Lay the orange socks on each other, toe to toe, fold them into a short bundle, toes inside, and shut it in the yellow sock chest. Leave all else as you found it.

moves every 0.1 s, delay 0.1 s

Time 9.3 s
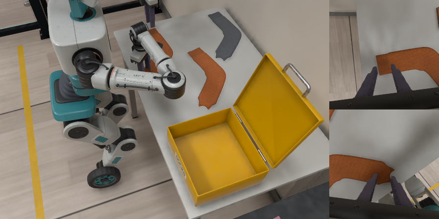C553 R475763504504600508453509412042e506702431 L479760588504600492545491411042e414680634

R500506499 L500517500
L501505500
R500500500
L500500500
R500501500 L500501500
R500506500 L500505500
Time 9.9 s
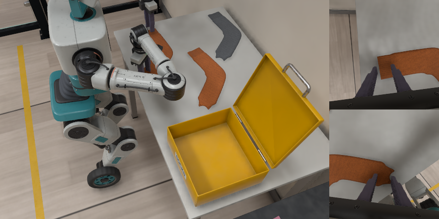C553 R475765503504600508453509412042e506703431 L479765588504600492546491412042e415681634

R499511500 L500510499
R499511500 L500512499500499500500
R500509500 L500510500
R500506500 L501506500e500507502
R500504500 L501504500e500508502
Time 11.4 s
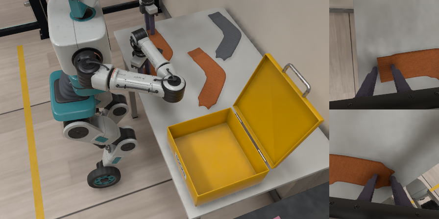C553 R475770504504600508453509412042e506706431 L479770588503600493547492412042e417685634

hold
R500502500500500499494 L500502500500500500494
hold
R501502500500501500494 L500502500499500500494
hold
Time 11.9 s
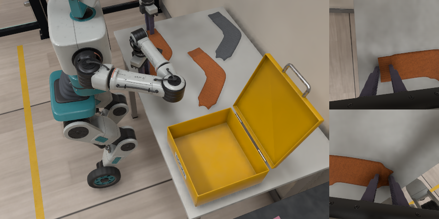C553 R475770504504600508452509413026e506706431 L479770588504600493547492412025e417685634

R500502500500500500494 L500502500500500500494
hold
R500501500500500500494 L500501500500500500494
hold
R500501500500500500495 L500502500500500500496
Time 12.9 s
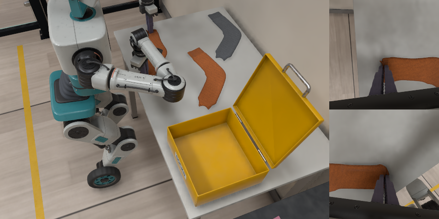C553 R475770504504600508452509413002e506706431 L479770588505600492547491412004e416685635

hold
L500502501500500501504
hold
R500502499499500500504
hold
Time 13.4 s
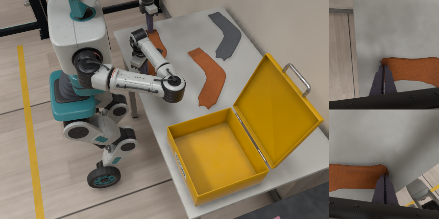C553 R475770504504600508452509413002e506706431 L479770588504600492547491412004e416685634

hold
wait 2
R507484498 L506484496502499499500
R514466496500499500500 L513466492503499497500
R517454495500498500500 L517453489503498495500
R519451495499498500500 L519449488503498495500e509476491
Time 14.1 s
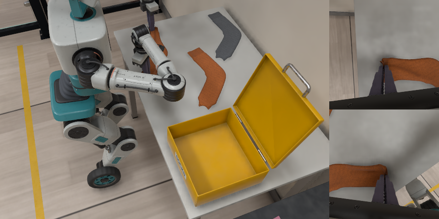C553 R479760502504600508453509412003e506699428 L483760586508600495547492412004e418680633

R522451494499498500500 L522449487503498495500e514473487
R527454491500498500500 L527453484503498494500e518473484
R535463486 L534462480503498494500
R543473481500499500500 L540473477503498495500
R548485477500498500500 L545485475503498495500
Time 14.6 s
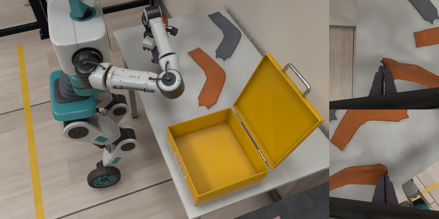C553 R495736497503600508456509411003e503689419 L498735576518598501550492414004e431666622

R551494474 L547493475503498495500
R551499473499499499500e492502481 L548498475502499494500
R551500474 L548500475502499494500e533496467
R552500474500499498500 L548500475502498495500e533497463
R552501473500498499500 L548500474503498495500
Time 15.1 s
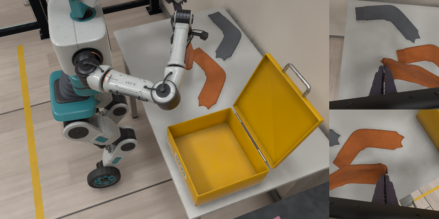C553 R523733483503600508458509410003e499691409 L524732562526596507552492415004e452663603

R551501473 L548501475503499494500
R551501474499499499500 L548500476502499494500
R548501477499499498500 L544500478502498495500
R542501480 L539501480502498495500
R532500484499499498500 L531500485502499496500
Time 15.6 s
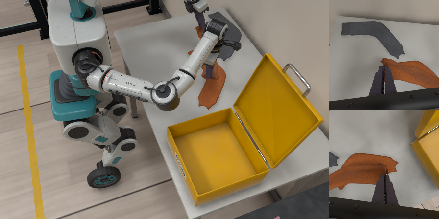C553 R550733469502600509460509409003e500691412 L549732548532594512554492416004e466668580

R523500489 L522500491502500497500
R512500495 L511500496
R504500499
L501500501
hold
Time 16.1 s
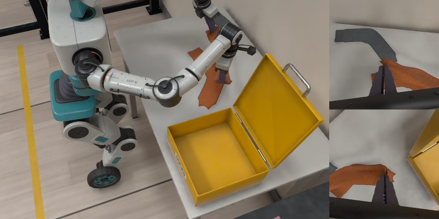C553 R558733464504600508461509408003e501690414 L557732544536592514554492416004e469670574

hold
hold
hold
R496515500 L496516500498500502500
R492530500 L491531500497500504500
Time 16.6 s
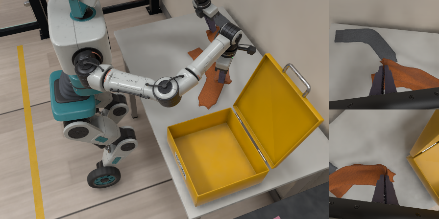C553 R558734465504600508461509408003e501692413 L557733544535593514554492416004e469672575

R489536499 L488538500496500506500
R486536499 L486537499496500507500
R484536499 L485536499495501507500
R484535499 L484536499496501506500
R484534499 L484535499496500506500
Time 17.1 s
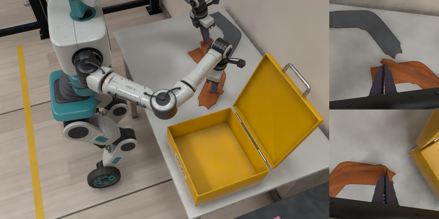C553 R551754464504600507461508408003e497701405 L550753544524597506554491416004e471681581

R485532499 L485533499496500505500e501511507
R489526499 L488526500497501504500e500508506
R492518499 L490518499498501503500e501508504
R495509500 L495510499499500502500e500505502
Le501504500
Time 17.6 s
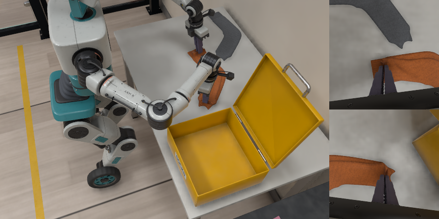C553 R544768464504600508461508408003e494706401 L543767544517599500554491416004e471685584

hold
hold
R500500500
R500500500500500500540 L500500500500500500538
R500500500500500500540 L500499500
R500499500500500500540
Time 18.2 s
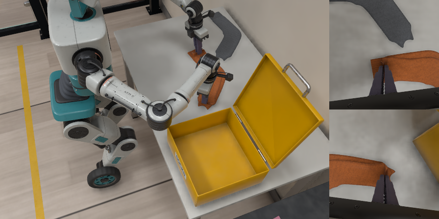C553 R544768464504600508461509408003e494706401 L543768544516599500554491416004e471686584

R500498500500500500540 L500498500
R500497500500500500540 L500496500
R500494500500500500530 L500488500
R500490500 L500480500
R500488501501500500500 L500476500
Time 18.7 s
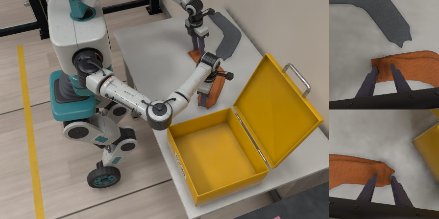C553 R544765464504600508461508408043e494705401 L543762544516599500554491416042e470684584

R501488502502500499500 L500478500
R501493501 L500488500
hold
L500500500
hold
hold
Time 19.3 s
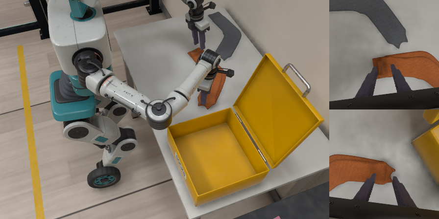C553 R544762464504599509461510409052e494704400 L543756544516599500554491416042e470681584

hold
R499510500
R499520501
R500520501
R500514500
R500507500
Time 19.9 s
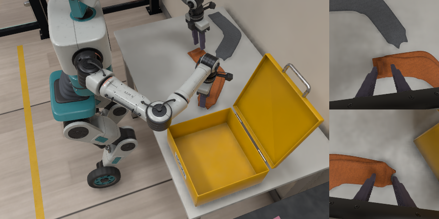C553 R544769464504599509461510408052e493707400 L543756544516599500554491416042e470681584

hold
R500503500
hold
R500503500500500500494
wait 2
R500502500501500500494
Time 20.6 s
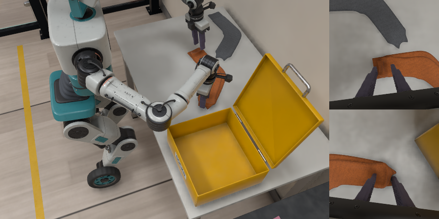C553 R544770464504599509461510408046e494707400 L543756544516599500554491416042e470681584

hold
R500502500500500500494
hold
R500502500500500500494
hold
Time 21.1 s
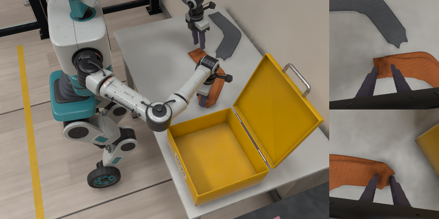C553 R544770464504599510461510408030e493707400 L543756544516599500554491417042e470681584

R500502499500500500494
hold
R500501499500500500494
hold
R499502500500500500494
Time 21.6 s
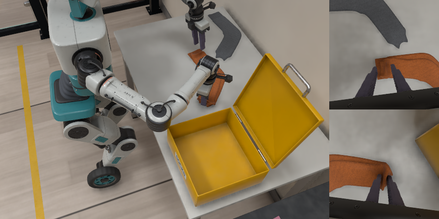C553 R544770464504599510461511408019e493707400 L543756544516599500554491417042e470681584

hold
R500502499499500501496
hold
R500502499500500500497
hold
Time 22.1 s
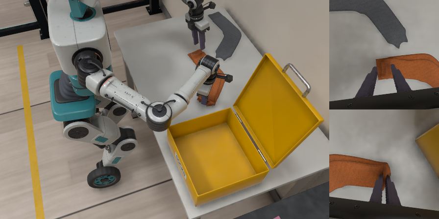C553 R544770464504599510461511408005e493707400 L543756544516599500554491417042e470681584

hold
hold
R500502500499500500497
hold
hold
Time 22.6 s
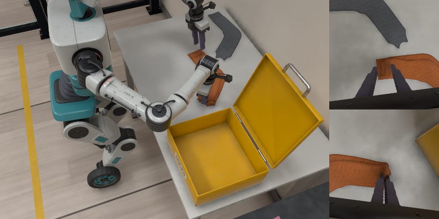C553 R544770465505599510461511408005e493707400 L543756544516599500554491416042e470681584

R499502499500500501504
hold
hold
R500499500 L499499502
R500486503 L494493509501502500500
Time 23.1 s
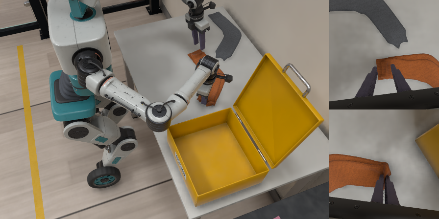C553 R544769464504599510461511408005e493707400 L543756544516599500554491416042e469681585

R501469509499498500500e506485507 L488486517501505500500
R501459518499494499500 L484480523501506499500
R501459527499489498500 L481478527501507499500
R501464534499485498500 L480479529501508500500e479484528
R502470540498482497500 L479482530502508501500
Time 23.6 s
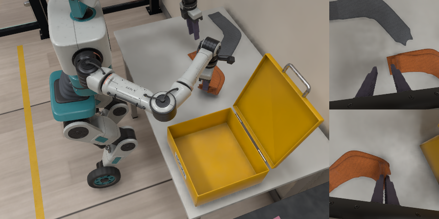C553 R545750476505599509476510403005e499699410 L534746557518598500544492410042e460673599

R502477545498479496500 L478488531502508500500
R503483547498478496500 L477494533502509500500
R503489549498477496500 L476497534502509500500
R503496550498476496500 L476499534502509500500
R503505550498477496500 L476501534502509500500
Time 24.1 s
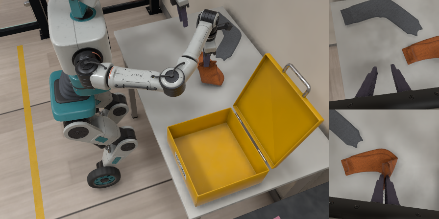C553 R546742502508599507519506402005e506693433 L521742575520598501528495404042e445672616

R502512549498478496500 L476501534502508500500
R502521545499479495500 L477501533502508500500e470503521
R502529540499481496500 L478500532502509500500
R502534531499487497500 L480500528502508500500
R502535522500494498500 L483501525502506501500
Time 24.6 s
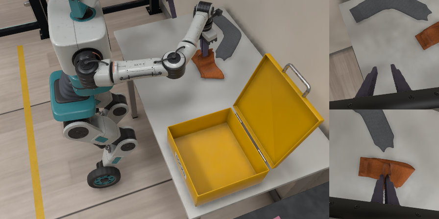C553 R547754525511599507553500415005e507697454 L509742593521598501512498401042e428675628

R501531513501498499500 L486500520501505501500
R501524506 L489500515501504500500
R501513502 L494500508
hold
hold
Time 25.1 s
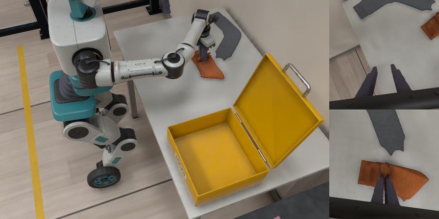C553 R547765529512599508554500416005e506702457 L504742599521598501506500400042e422678631

hold
R500500500500499500540
R500499500500500500540
R500498500500500500540
R500498500500500500540
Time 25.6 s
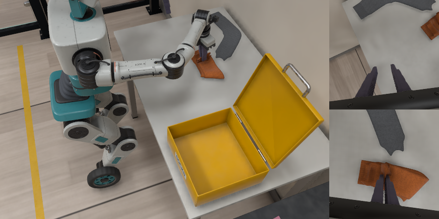C553 R547764529512599508554500416009e506702457 L504743599521598501506500400042e422678631

R500496499500500500537
R501483497
R504471493500502501500
R512475477503511505500
R520488461506520510500
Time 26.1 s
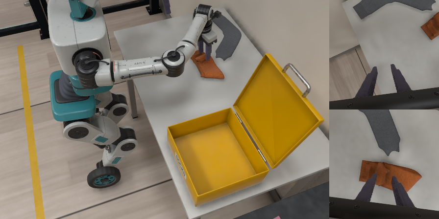C553 R550755524509599509548503412046e507697453 L504743600521598501506500400042e422678631

R524501456507523511500
R522511459505522510500 L500500500
R516518470504516507500
R510520481502509504500
R505514491501504502500
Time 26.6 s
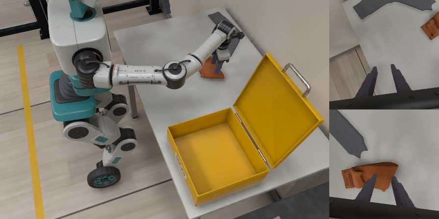C553 R560761505498599517515517403046e507702442 L504743599521598501506500400042e422678631

hold
hold
hold
R498509499
R496517499
R497518499
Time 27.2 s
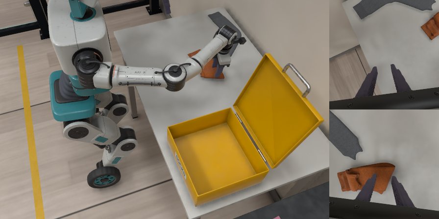C553 R560765505497598517514517403046e507705441 L504743599521598501506500400042e422678631

R498513500
R499508500
hold
hold
R500501500500500500494
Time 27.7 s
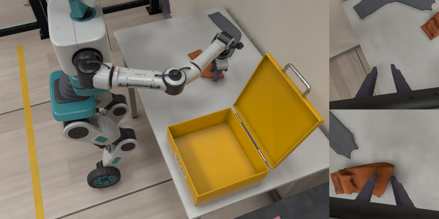C553 R559769505498598517514518403046e507706440 L504742599521598501506500400042e422678631

hold
hold
R500501500500500500494
hold
R500501500500500500494
hold
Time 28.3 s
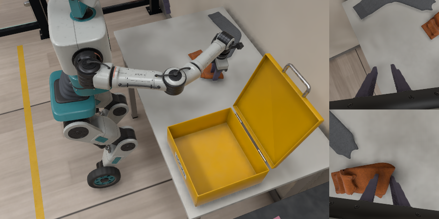C553 R559769505498598518514518403029e507706440 L504743599521598501506500400042e422678631

R500501499499500500494
hold
R500502500500500500494
hold
R500502499500500500494
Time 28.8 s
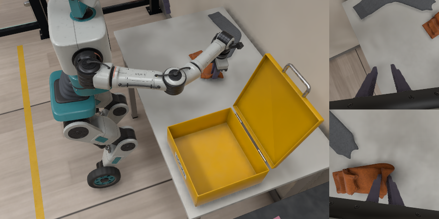C553 R559769505498598518514518403018e507706440 L504742599521598501506500400042e422678631

hold
R500502500499500500496
hold
R500502500500500501497
hold
